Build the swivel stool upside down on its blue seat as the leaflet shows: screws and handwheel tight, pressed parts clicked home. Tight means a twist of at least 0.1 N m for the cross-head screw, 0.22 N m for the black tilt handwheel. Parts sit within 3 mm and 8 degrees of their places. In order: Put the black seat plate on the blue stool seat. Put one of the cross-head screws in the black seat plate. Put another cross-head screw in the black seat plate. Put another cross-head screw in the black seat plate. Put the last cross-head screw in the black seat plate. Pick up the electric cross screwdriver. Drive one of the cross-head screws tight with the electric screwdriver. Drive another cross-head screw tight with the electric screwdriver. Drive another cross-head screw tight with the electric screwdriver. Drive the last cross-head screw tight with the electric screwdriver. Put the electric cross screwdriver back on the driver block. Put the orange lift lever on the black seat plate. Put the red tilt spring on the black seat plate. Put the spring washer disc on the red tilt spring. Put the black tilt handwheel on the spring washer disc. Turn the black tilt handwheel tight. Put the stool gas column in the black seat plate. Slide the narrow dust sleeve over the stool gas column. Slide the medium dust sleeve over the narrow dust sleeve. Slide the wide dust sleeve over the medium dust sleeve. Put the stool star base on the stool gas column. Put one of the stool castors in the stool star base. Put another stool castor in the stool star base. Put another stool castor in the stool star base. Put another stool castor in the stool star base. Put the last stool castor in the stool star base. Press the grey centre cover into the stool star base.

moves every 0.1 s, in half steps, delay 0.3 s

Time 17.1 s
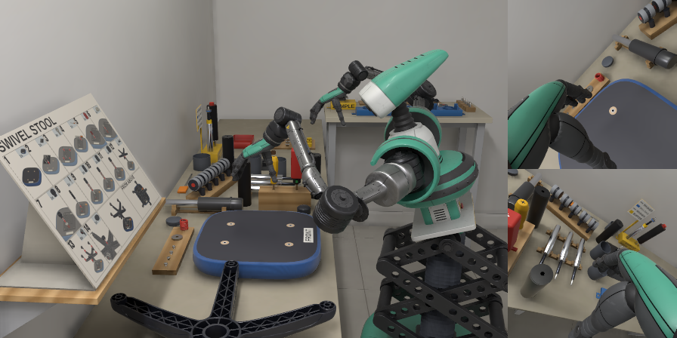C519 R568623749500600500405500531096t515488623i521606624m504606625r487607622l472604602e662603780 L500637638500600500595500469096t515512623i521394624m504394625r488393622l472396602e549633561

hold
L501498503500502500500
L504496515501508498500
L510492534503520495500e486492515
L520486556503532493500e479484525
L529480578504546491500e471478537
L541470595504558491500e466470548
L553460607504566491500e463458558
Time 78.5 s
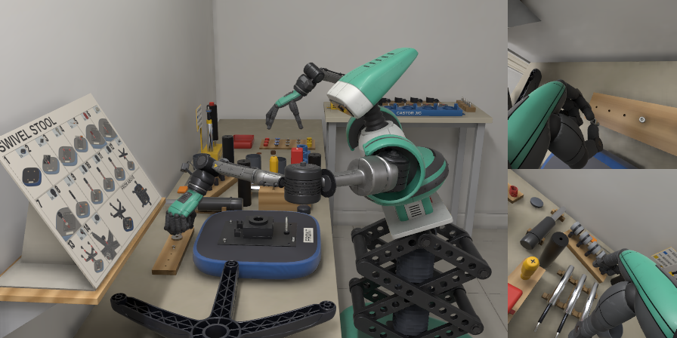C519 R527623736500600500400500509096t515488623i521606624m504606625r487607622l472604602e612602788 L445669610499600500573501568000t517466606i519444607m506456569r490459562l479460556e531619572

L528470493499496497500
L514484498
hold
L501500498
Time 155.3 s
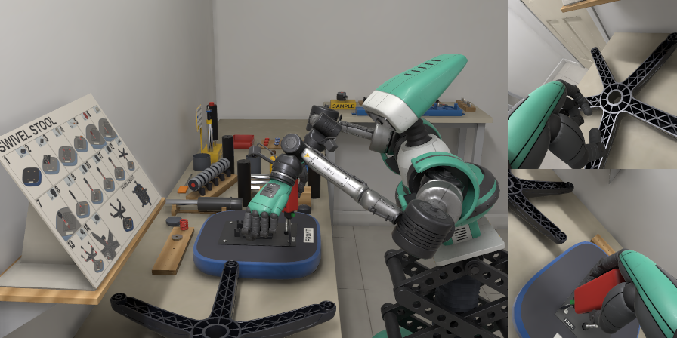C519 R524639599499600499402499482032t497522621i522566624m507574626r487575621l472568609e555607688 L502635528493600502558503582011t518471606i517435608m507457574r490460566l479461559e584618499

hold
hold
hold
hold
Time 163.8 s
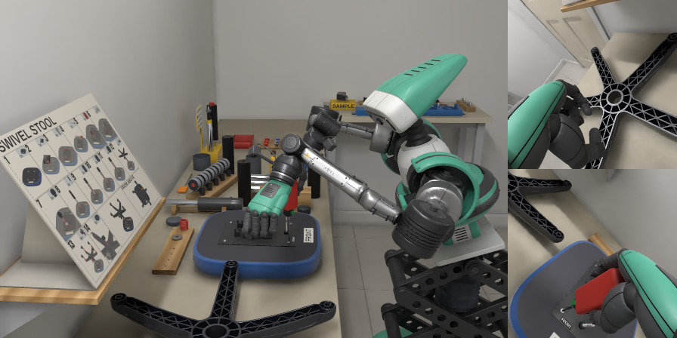C519 R523639600499600500401499483032t496523621i521566624m507574626r487575621l472568609e555607688 L502635528493600502558503582011t518471606i517435608m507457574r490460566l479461559e584618499

hold
hold
hold
hold
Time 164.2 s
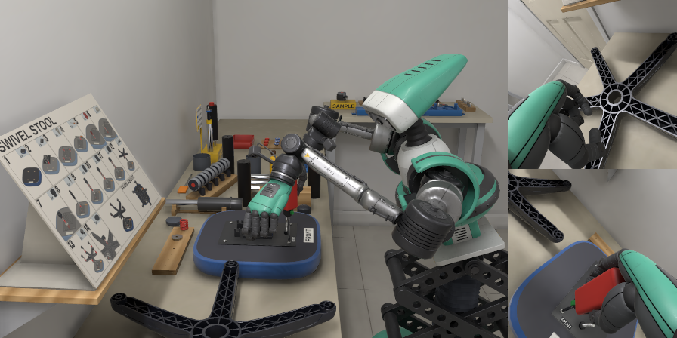C519 R523639600499600500401499483032t497523621i521566624m507574626r487575621l472568609e555607688 L502635528493600502558503582011t518471606i517435608m507457574r490460566l479461559e584618499

hold
hold
R502510501
hold
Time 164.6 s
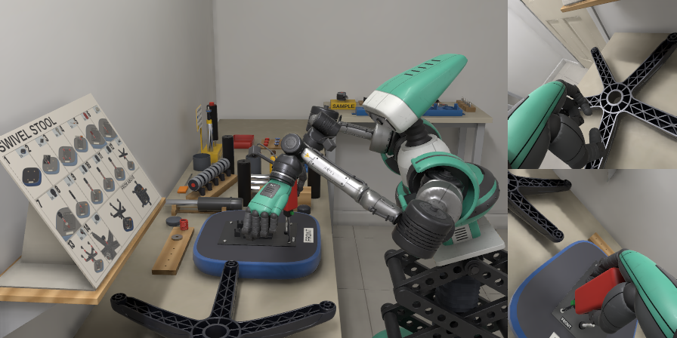C519 R523639600499600500401499483033t497522621i521566624m507574626r486575621l472568609e555608688 L502635528493600502558503582011t518471606i517435608m507457574r490460566l479461559e584618499

hold
hold
hold
hold
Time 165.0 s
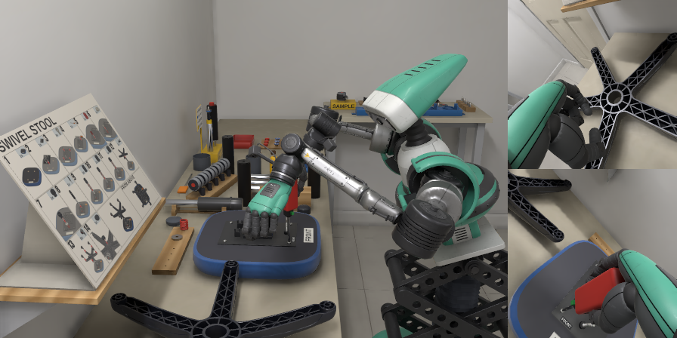C519 R523639600499600500401499483033t498522621i521566624m507574626r486575621l472568609e555608688 L502635528493600502558503582011t518471606i517435608m507457574r490460566l479461559e584618499

hold
R500510500
hold
hold
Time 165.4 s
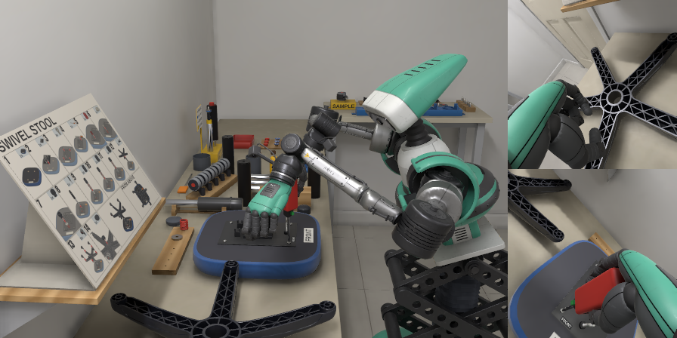C519 R523639600499600500401499483033t498522621i521566624m507574626r486575621l472568609e555608688 L502635528493600502558503582011t518471606i517435608m507457574r490460566l479461559e584618499

hold
hold
hold
hold
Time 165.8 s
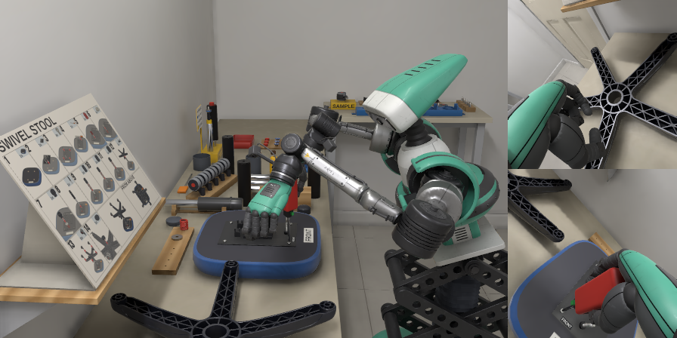C519 R523639600499600500401499483033t498522621i521566624m507574626r486575621l472568609e555608688 L502635528493600502558503582011t518471606i517435608m507457574r490460566l479461559e584618499

R502508501
Rt527543485i499482493m498483495
hold
Rt531543485
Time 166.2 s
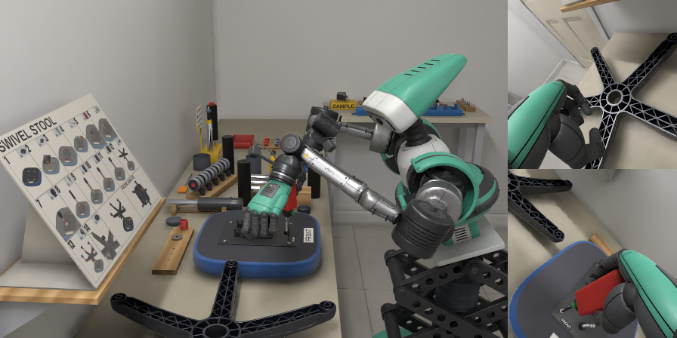C519 R523640600499600500402499482029t490524619i521563623m508574625r487577621l472568609e555608689 L501635528493600502558503582011t518471606i517435608m507457574r490460566l479461559e584618499

R503504499
R503492499t532543485
R503480499t533544484
R503478499
R503478499500504500500
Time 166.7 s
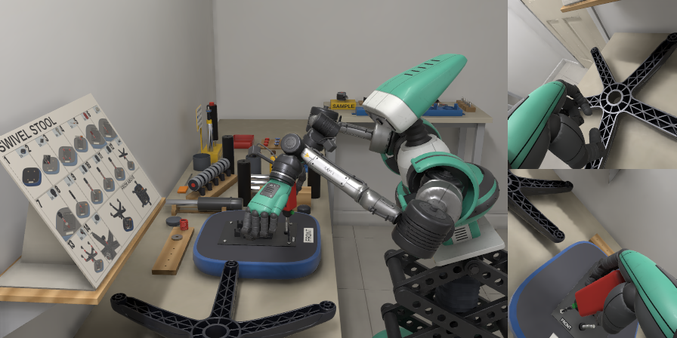C519 R523640600499600500402499481029t490524619i522562623m508574625r488577621l472568609e555608689 L502635528493600502558503582011t518471606i517435608m507457574r490460566l479461559e584618499

R503480499500498500500t526544483i498483493m496483494r500494499
R503480499502492501500
R504480502502486501500
R504482502502484501500
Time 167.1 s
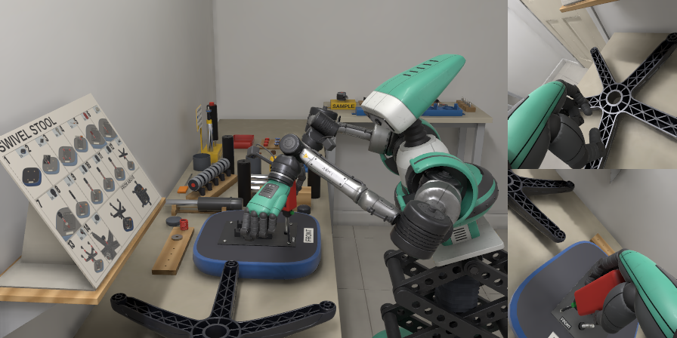C519 R523639600500600500402500480030t492524620i523564624m509574626r488577621l472568609e555608689 L501635528493600502558502582011t518471606i517435608m507457574r490460566l479461559e584618499

R504482502502482501500
R504482500502482501500
R504484500502482501500t521545481m498482494r501494499
R503484499502482501500
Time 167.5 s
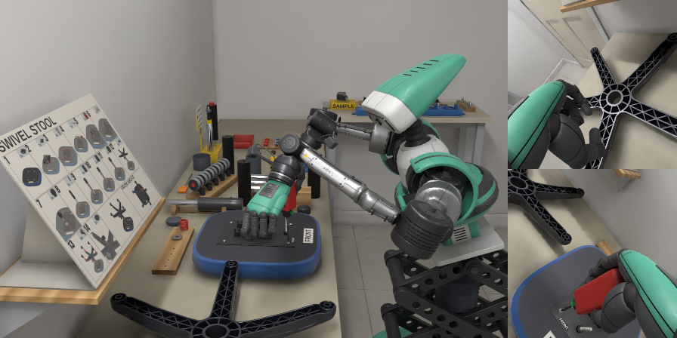C519 R523639600500600499405500469032t496523621i523566624m507575626r487576621l472568609e555610692 L501635528493600502558502582011t518471606i517435608m507457574r490460566l479461559e584618499

R502500501503488499500
Rt514545480i497476491r502495499
hold
Rt512545480
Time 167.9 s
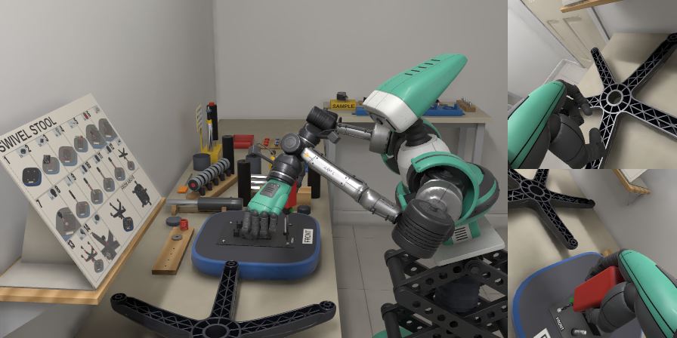C519 R523636600499600500411499455034t504522623i523569625m506575626r486574621l472568609e555611694 L502635528493600502558503582011t518471606i517435608m507457574r490460566l479461559e584617499

hold
Rt511545480
R502500501
hold
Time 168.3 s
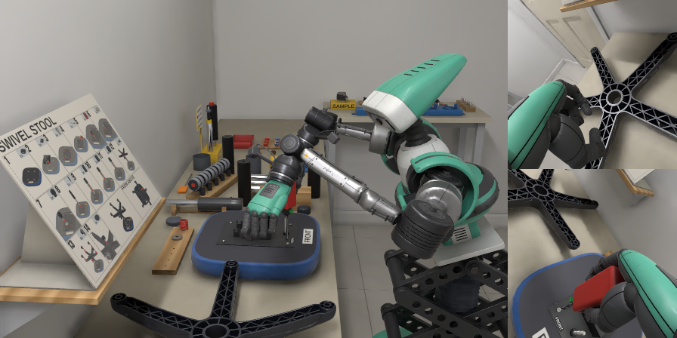C519 R523637600500600500411500454034t504522623i522569625m506575626r486573621l472568609e555611694 L501635528493600502558502582011t518471606i517435608m507457574r490460566l479461559e584618499

Rt512544481
hold
hold
R503488499
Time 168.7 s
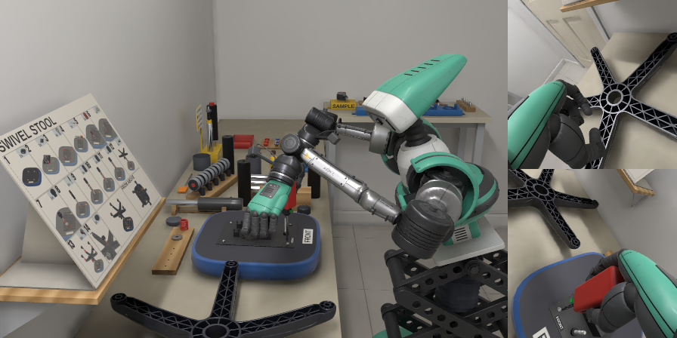C519 R523637600500600500411500454034t502523622i522569625m506575626r486574621l472568609e555611694 L501635528493600502558502582011t518471606i517435608m507457574r490460566l479461559e584618499

R503476499t512544482
R502462501
R502456501e504476495
R502460501e504476495
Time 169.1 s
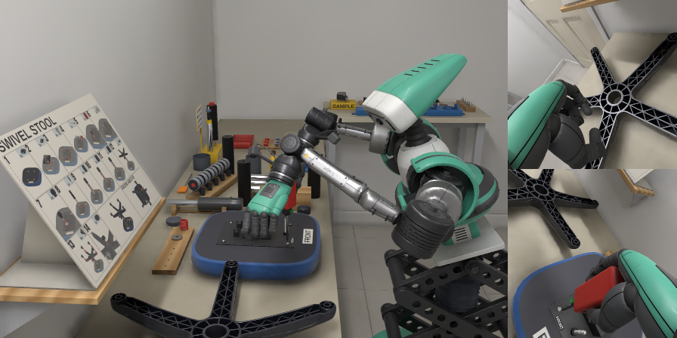C519 R523637600500600500411500454034t501523622i522569625m506575626r486574621l472568609e555611694 L501635528493600502558502582011t518471606i517435608m507457574r490460566l479461559e584618499

R502470501
R500484500
Rt512543482i499477492
hold
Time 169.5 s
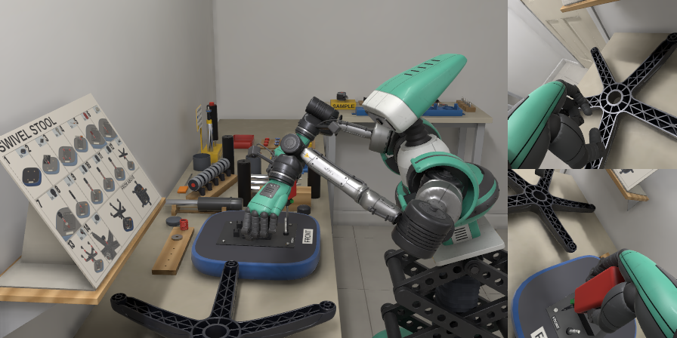C519 R524629601500600500411500454033t500523622i521569625m506575626r486575621l472568609e556607693 L501635528493600502558503582011t518471606i517435608m507457574r490460566l479461559e584618499

hold
hold
hold
R500496500
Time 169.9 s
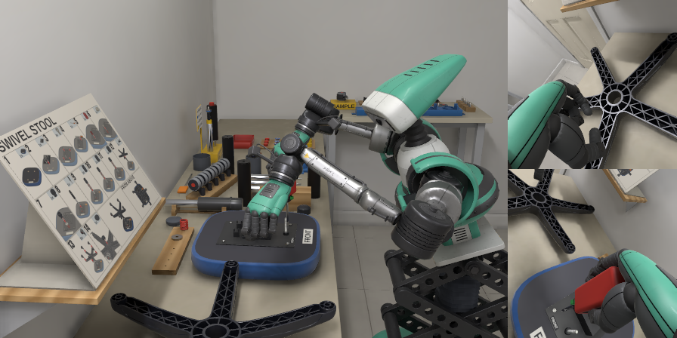C519 R523627600500600500411500454033t498523622i522568625m506575626r486575621l472568609e556606692 L501635528493600502558502582011t518471606i517435608m507457574r490460566l479461559e584618499

hold
hold
Rt516543483
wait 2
B498493500
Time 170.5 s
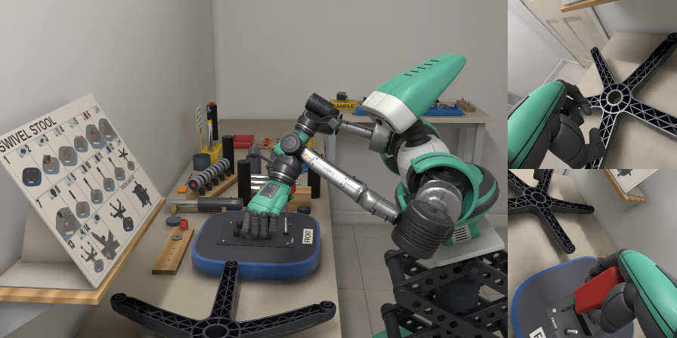C519 R523627600500600500411500454032t497524621i523567625m506575626r486575621l472568609e556606692 L501635528493600502558502582011t518471606i517435608m507457574r490460566l479461559e584618499

B493482500
B489469500
R506492512 B485459500
B483451500
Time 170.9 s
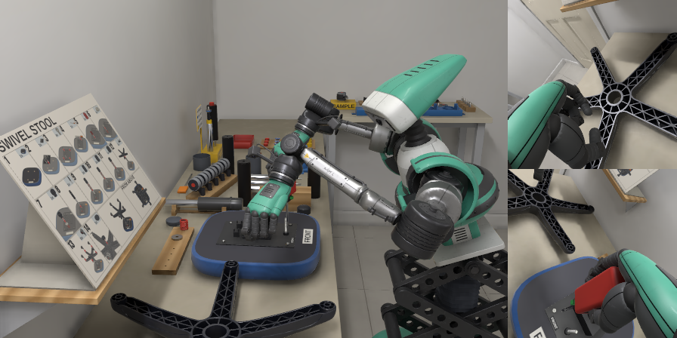C519 R523627601500600501411500454033t498523622i523567625m506575626r486575621l472568609e556606693 L501635528493600502558502582011t518471606i517435608m507457574r490460566l479461559e584618500

B482449500
B482450500
B484454499
B487462499
